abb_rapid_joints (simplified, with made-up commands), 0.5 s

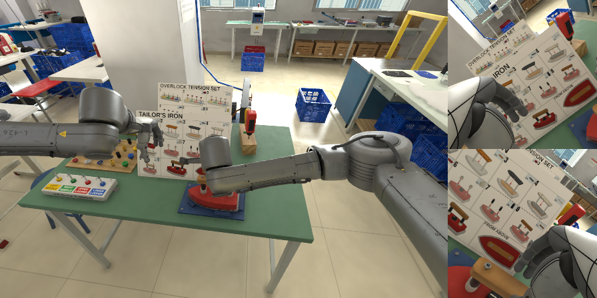R joints 78 22 -88 104 38 -84 105, 608 107 169, 1 2 -100, 100 2 1, 32, tips 15 27 134, 26 75 135, 7 75 135, -11 43 71. L joints 68 85 -75 135 50 -64 79, 579 301 286, 0 0 -100, -100 0 0, 61, tips 12 -12 134, 26 -89 135, 7 -89 135, -11 -44 71. Torso joints 826. Base. Head 8 40. Camera 141 14 694, 75 10 -65, 14 -99 0
T_ROB_R: MoveAbsJ [78.2,21.6,-87.9,104.5,38.3,-84.0,105.3], v10, fine, tool0;
T_ROB_R: g_MoveTo 31.9;
T_ROB_R: Set_thumb [14.7,27.0,133.7];
T_ROB_R: Set_index [26.0,75.0,135.4];
T_ROB_R: Set_middle [6.6,75.1,135.2];
T_ROB_R: Set_ring [-10.7,43.4,71.1];
T_ROB_L: MoveAbsJ [68.0,85.3,-75.1,135.4,49.8,-64.2,78.6], v10, fine, tool0;
T_ROB_L: g_MoveTo 61.1;
T_ROB_L: Set_thumb [12.2,-12.0,134.2];
T_ROB_L: Set_index [25.9,-89.2,135.4];
T_ROB_L: Set_middle [6.9,-89.4,135.2];
T_ROB_L: Set_ring [-10.9,-43.7,71.2];
Set_torso [826.0];
Set_base [0.0,0.0,0.0];
Set_head [7.9,40.1];

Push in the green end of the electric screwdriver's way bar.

T_ROB_R: MoveAbsJ [79.2,21.9,-87.4,116.5,39.5,-93.4,112.5], v150, fine, tool0;
T_ROB_R: g_MoveTo 17.6;
T_ROB_R: Set_thumb [15.1,32.2,133.8];
T_ROB_R: Set_index [26.0,65.1,135.4];
T_ROB_R: Set_middle [6.7,65.2,135.3];
T_ROB_R: Set_ring [-10.7,43.4,71.3];
T_ROB_L: MoveAbsJ [68.2,85.3,-75.0,135.3,50.2,-64.2,78.3], v10, fine, tool0;
T_ROB_L: g_MoveTo 61.4;
T_ROB_L: Set_thumb [12.8,-12.4,134.2];
T_ROB_L: Set_index [25.8,-89.4,135.5];
T_ROB_L: Set_middle [6.9,-89.5,135.2];
T_ROB_L: Set_ring [-10.8,-43.7,71.3];
Set_torso [824.6];
Set_base [-0.1,-0.1,0.0];
